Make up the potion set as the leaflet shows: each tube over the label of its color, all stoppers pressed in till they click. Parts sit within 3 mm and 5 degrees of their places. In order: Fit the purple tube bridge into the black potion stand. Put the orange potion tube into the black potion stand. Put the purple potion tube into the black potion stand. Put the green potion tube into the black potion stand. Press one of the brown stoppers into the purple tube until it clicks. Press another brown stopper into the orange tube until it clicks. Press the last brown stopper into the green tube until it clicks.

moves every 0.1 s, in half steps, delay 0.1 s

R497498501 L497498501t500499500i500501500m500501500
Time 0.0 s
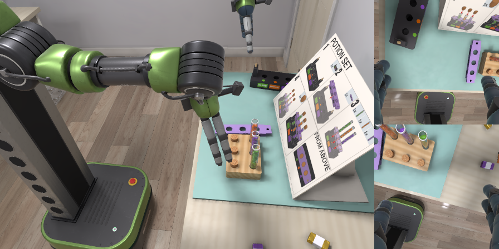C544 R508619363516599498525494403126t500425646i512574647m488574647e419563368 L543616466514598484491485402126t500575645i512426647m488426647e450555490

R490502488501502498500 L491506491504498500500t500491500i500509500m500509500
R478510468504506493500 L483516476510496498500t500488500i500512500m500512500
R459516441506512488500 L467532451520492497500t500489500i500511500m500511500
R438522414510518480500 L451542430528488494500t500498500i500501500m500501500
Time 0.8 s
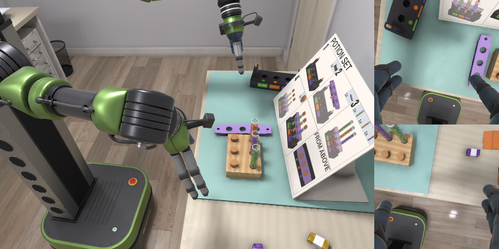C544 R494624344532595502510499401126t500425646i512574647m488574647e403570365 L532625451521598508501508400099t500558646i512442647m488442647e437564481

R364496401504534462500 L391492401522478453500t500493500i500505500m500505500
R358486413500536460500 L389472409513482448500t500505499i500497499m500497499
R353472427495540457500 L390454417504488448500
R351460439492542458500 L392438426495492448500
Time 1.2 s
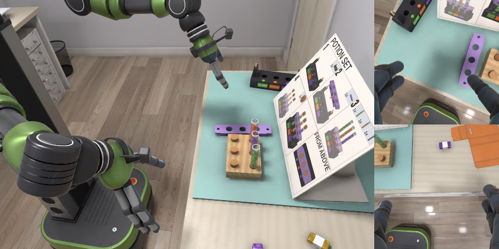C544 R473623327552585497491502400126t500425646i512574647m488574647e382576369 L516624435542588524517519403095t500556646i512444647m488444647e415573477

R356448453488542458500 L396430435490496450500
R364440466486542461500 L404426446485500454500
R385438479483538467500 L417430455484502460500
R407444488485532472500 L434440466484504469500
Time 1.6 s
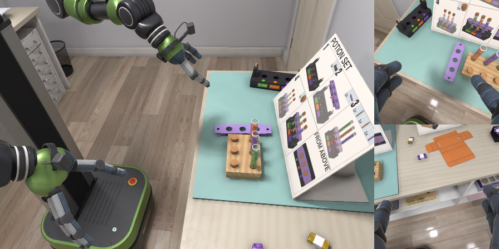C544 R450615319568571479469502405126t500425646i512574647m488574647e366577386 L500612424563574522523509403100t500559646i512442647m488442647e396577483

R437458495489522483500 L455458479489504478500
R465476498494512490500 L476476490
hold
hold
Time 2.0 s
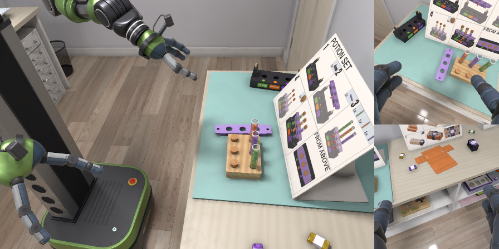C544 R441608317571562467458500409126t500425646i512574647m488574647e362575399 L493606420572567516522500402100t500559646i512442647m488442647e389577489

hold
hold
hold
hold
R496498503 L496498503
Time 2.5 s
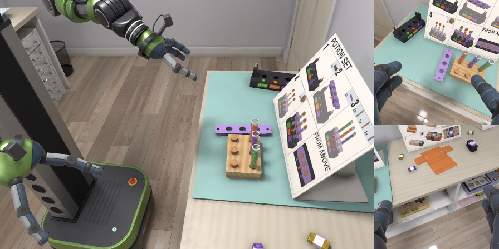C544 R441608317571562467458500409126t500425646i512574647m488574647e362575400 L493605420572567516521500402100t500559646i512442647m488442647e389577489

R496498503 L495498504
hold
hold
hold
B501501499
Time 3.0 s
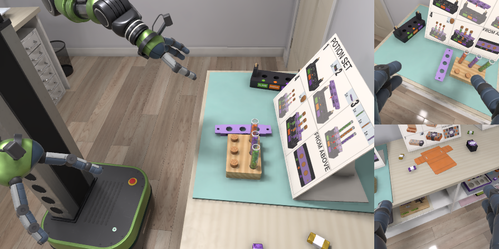C544 R440608317571562467458500409126t500425646i512574647m488574647e362575400 L493605420572567516521500402100t500559646i512442647m488442647e388577490

B505507494
B512518484
R502498505 B520529474
B527539466
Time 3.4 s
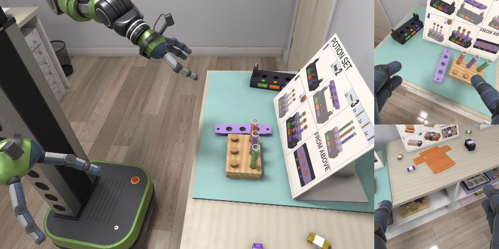C544 R439608318570562465455501411126t500425646i512574647m488574647e364575403 L495605419573567514518501402100t500559646i512442647m488442647e392577492

B532546460
B535549456
B536549455
B534547457
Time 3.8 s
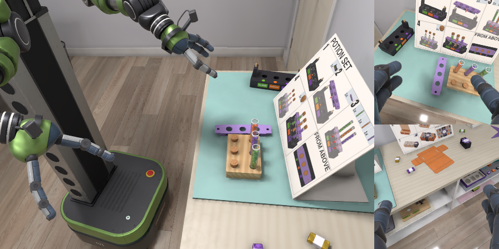C544 R443608328565562456444500417126t500425646i512574647m488574647e376575419 L511605421574567504506500400100t500559646i512442647m488442647e415577504

B530542461
B524534468
B516524478
B508513489
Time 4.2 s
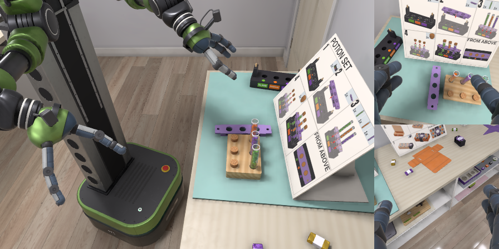C544 R446608333560562449436500423126t500425646i512574647m488574647e391575432 L524606419574567497495500400100t500559646i512442647m488442647e438577512

L490496497
hold
hold
hold
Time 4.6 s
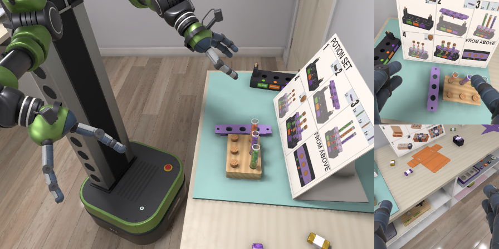C544 R445608333560562449435500424126t500425646i512574647m488574647e393575434 L524605418574567496494500400100t500559646i512442647m488442647e442577513

hold
hold
hold
hold
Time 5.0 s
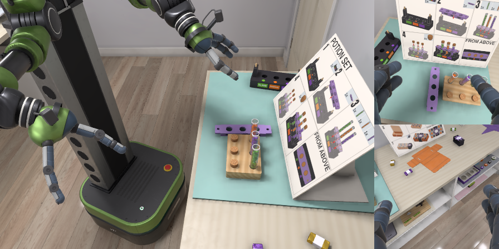C544 R446608333560562449435500424126t500425646i512574647m488574647e393575434 L524606418574567496494500400100t500559646i512442647m488442647e442577513

hold
hold
hold
hold
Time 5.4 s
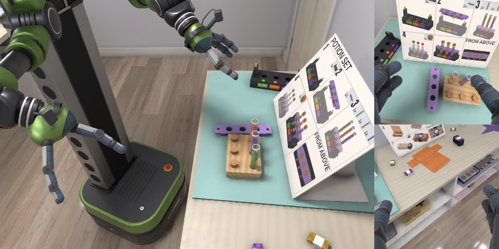C544 R446608333560562449435500424126t500425646i512574647m488574647e393575434 L524605418574567496494500400100t500559646i512442647m488442647e442577513

hold
hold
R499502502
R497506501e500508500 Le500508500
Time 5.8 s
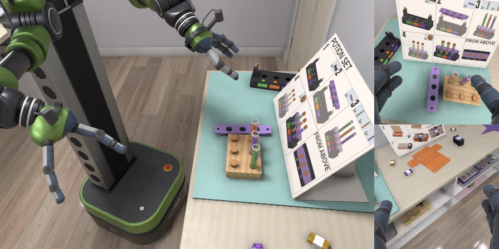C544 R446608333560562449435500424126t500425646i512574647m488574647e393575434 L524605418574567496494500400100t500559646i512442647m488442647e442577513

R497512501e500514500
R497518501e500522500 Le502522496
R499522502e500526500 L499496502e502526496
R499528502e500532500 Le503532495
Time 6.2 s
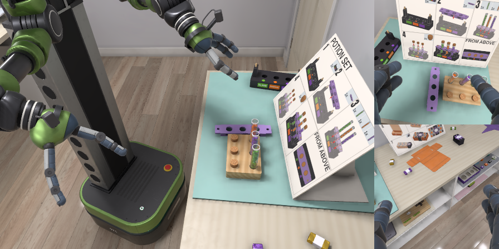C544 R446611333560562449435500424126t500425646i512574647m488574647e393577434 L524605418574567496494500400100t500559646i512442647m488442647e442579513

R498534504e500536500 Le504536493
R498540504e500542500 Le504542493
R498544504e500546500 Le505546491
R499548502e500550500 Le505550489
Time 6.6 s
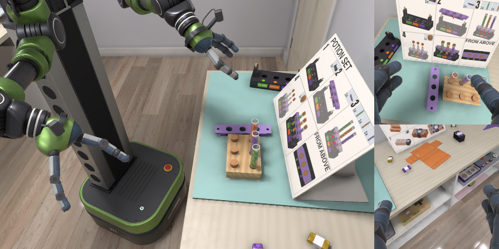C544 R446616333560562449435500424126t500425646i512574647m488574647e393582434 L524605418574567496494500400100t500559646i512442647m488442647e443585512

R499552502e500552500 Le506552488
R499554502e500554500 Le507554486
R499556502e500556500 Le508554484
R497558501e500556500 Le509556482
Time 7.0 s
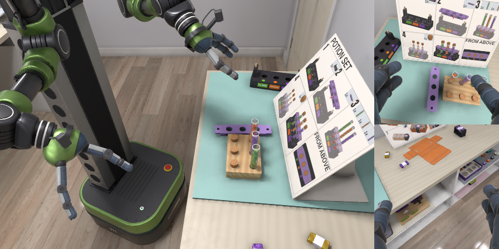C544 R446625333560562449435500424126t500425646i512574647m488574647e393590434 L524605418574567496494500400100t500559646i512442647m488442647e444593510

R497558501e500556500 Le510556480
R497558501e500556500 Le511554479
R499558502e500556500 Le512554477
R499556502e500556500 Le513554475
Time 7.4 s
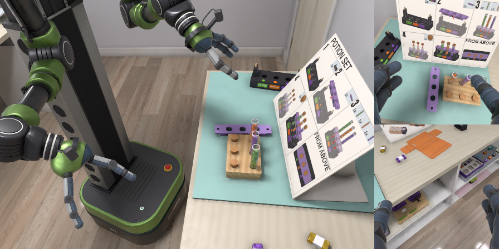C544 R446635333560562449435500424126t500425646i512574647m488574647e393599434 L524605418574567496494500400100t500559646i512442647m488442647e445602508

R499554502e500556500 Le513554475
R499550502e500556500 Le514552473
R499546502e500556500 Le515552472
R499542502e500554500 Le515550472
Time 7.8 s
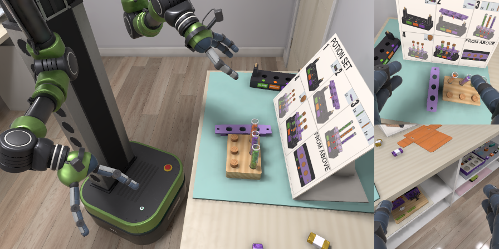C544 R446644333560562449435500424126t500425646i512574647m488574647e393608434 L524605418574567496494500400100t500559646i512442647m488442647e448610504

R499538502e500546500 Le513542475
R499534502e500538500 Le511534479
R496528503e500530500 Le508526484
R496522503e500524500 L499500502
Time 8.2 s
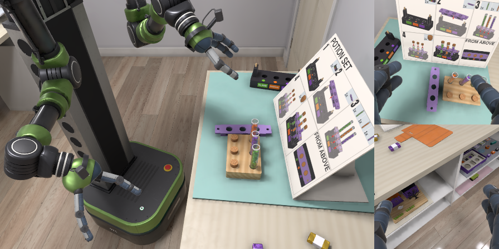C544 R446650333560562449435500424126t500425646i512574647m488574647e393616434 L524605418574567496494500400100t500559646i512442647m488442647e450617500

R498516504e500516500 L499502502
R499510502e500510500
hold
hold
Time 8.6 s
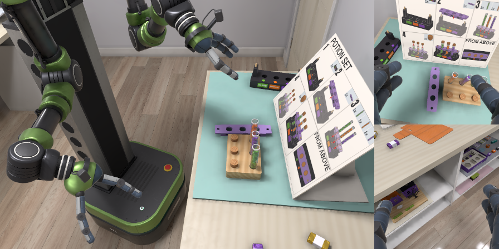C544 R446653333560562449435500424126t500425646i512574647m488574647e393619434 L524605418574567496494500400100t500559646i512442647m488442647e451620498

hold
L499502502i500501500m500501500
L506514505501500507500t500491500i500509500m500509500
L517530511502500514500t500489500i500512500m500512500
L531552518501500525500t500489500i500512500m500512500
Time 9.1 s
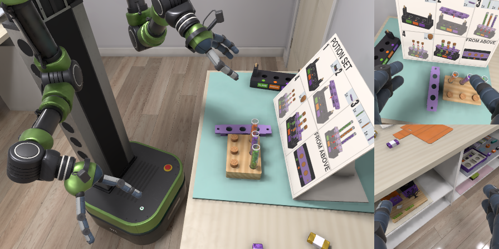C544 R446653333560562449435500424126t500425646i512574647m488574647e393619434 L525607418573568496494500400091t500555646i512447647m488447647e451620498

L540570523501500532500t500489500i500512500m500512500
L548584525502500539500t500489500i500511500m500511500
L551590524503502542500t500497500i500502500m500502500
L552594518502502544500t500489498i500509499m500509499
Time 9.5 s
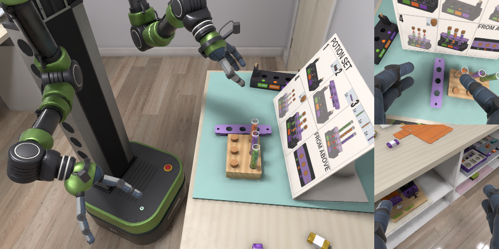C544 R446653333560562449435500424126t500425646i512574647m488574647e393619434 L531618421559580497494500400063t500541646i512461647m488461647e454620498

L552594513503500547500t500498500i500502500m500502500
L552594504503500547500t500488498i500509499m500509499
L554594496504500545500t500501500i500500501m500500501
L552596486502502544500i500499500m500499500
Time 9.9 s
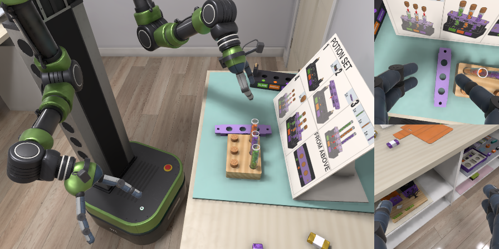C544 R446653333560562449435500424126t500425646i512574647m488574647e393619434 L539634423537593498494501400050t500533645i512467646m488467646e461619495

L551594479502500544500t500504501
L547590475501500541500
L543584473502500539500i500499500m500499500
L534568477501500532500
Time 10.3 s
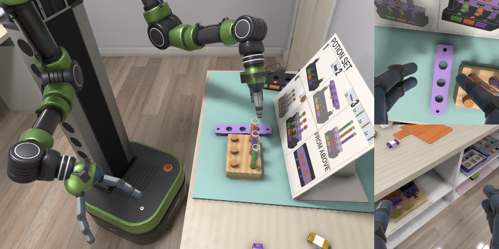C544 R446653333560562449435500424126t500425646i512574647m488574647e393619434 L547650419514599500493501400055t500537645i512464646m488464646e472614489

L527550482501500525500
L514530489
L506514496
hold
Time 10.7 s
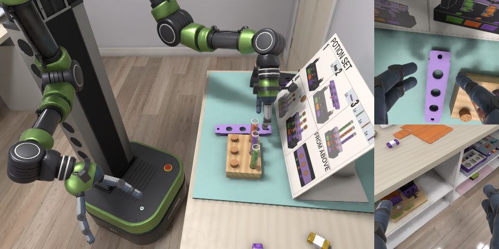C544 R446653333560562449435500424126t500425646i512574647m488574647e393619434 L551658416500600500493500400056t500537645i512464646m488464646e482609484

hold
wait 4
L498498499
hold
hold
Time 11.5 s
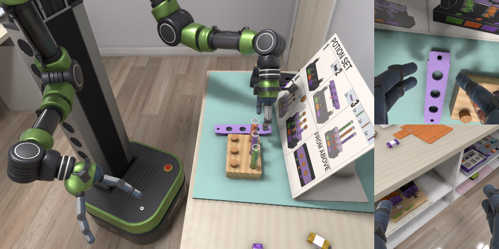C544 R446653333560562449435500424126t500425646i512574647m488574647e393619434 L551658416500600500493500400056t500537645i512464646m488464646e482609484

L500500500
hold
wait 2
L497514501500502500500
L496530498
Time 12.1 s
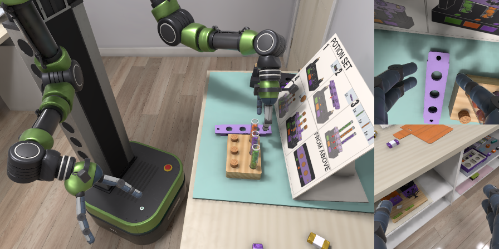C544 R446653333560562449435500424126t500425646i512574647m488574647e393619434 L551659416500600500493500400056t500537645i512464646m488464646e482608484

L496544498
L496548498
L498548499t500495500i500503500m500503500
L497542501t500498500i500502500m500502500
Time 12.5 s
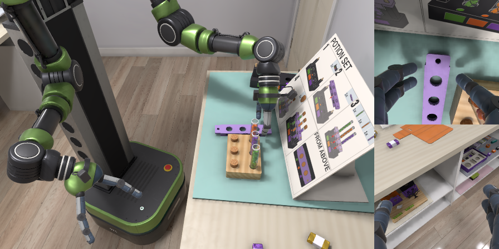C544 R446653333560562449435500424126t500425646i512574647m488574647e393619434 L551664416500600500492500400056t500537645i512464646m488464646e482608484

L497528501t500494499i500505500m500505500
Lt500501500i500501500m500501500
L499506502t500501500
Lt500496500i500504500m500504500
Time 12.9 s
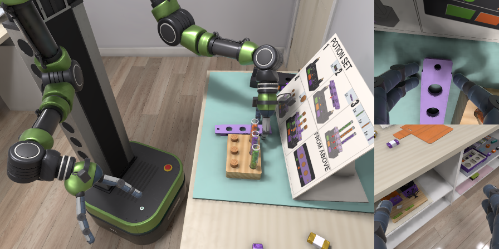C544 R446653333560562449435500424126t500425646i512574647m488574647e393619434 L551670415500600500492500400049t500532645i512467646m488467646e483608484

Lt500489500i500512500m500512500
hold
Lt500498500i500502500m500503500
Lt500493497i500505498m500505498
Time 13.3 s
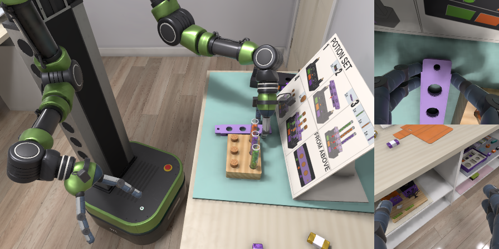C544 R446653333560562449435500424126t500425646i512574647m488574647e393619434 L551670415500600500492500400039t500527646i512472647m488472647e483608483

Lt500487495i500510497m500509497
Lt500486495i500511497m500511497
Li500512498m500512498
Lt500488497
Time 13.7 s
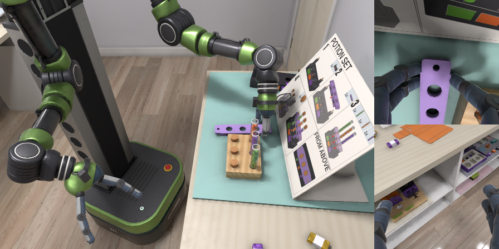C544 R446653333560562449435500424126t500425646i512574647m488574647e393619434 L551670416500600501492501400037t500526644i512472646m488472646e483608483

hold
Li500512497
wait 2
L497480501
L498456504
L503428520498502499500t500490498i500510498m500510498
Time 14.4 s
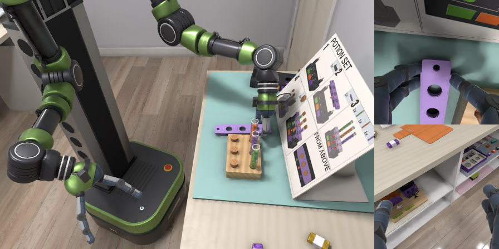C544 R446653333560562449435500424126t500425646i512574647m488574647e393619434 L551669416500600501492501400037t500526644i512472646m488472646e483608483

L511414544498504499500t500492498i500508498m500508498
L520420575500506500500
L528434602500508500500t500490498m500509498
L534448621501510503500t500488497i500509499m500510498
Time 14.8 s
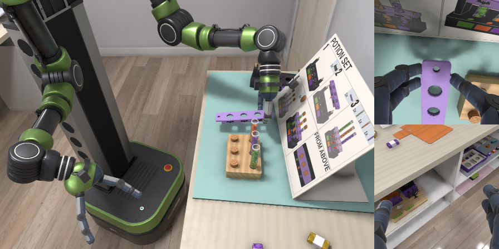C544 R446653333560562449435500424126t500425646i512574647m488574647e393619434 L553656423501600500490500401036t500526645i512473646m488472646e482609486

L537456629501512503500t500486496i500510498m500511497
L536456631502512501500t500487496
L536458631500512500500
L537458629500510500500
